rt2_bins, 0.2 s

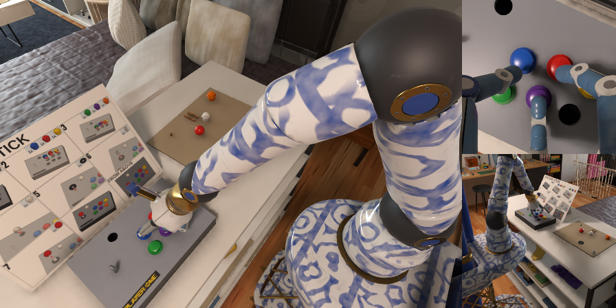R 491 255 898, 42 23 -88, -4 -96 -26, 37, tips 0 -29 147, 25 14 146, -19 11 144. Base. Camera 205 365 1505, 36 -50 -79, -80 -60 3

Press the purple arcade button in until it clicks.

0 130 126 144 128 128 128 170 128 128 128 128 128 128 126 130 128 128 128 128
